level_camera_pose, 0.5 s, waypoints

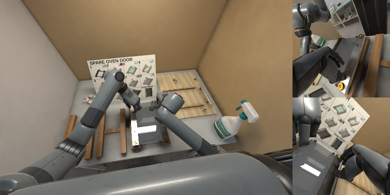R 84 580 347, 0 100 0, -10 0 100, 27, tips 17 25 123, 25 68 125, 6 68 124, -13 40 67. L -82 581 328, 1 100 1, -87 0 50, 26, tips 17 -25 124, 25 -68 125, 6 -68 125, -13 -40 67. Base. Camera 659, 0 82 57, 100 0 0
R521645337500600500490500600027t500500500i500500500m500500500r500500500 L479645332501600501413500550026t500500500i500500500m500500500r500500500 B500500500

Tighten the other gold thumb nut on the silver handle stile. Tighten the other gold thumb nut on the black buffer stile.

R520639341500600500461500592026i500501500 L479639336500600501402500522027
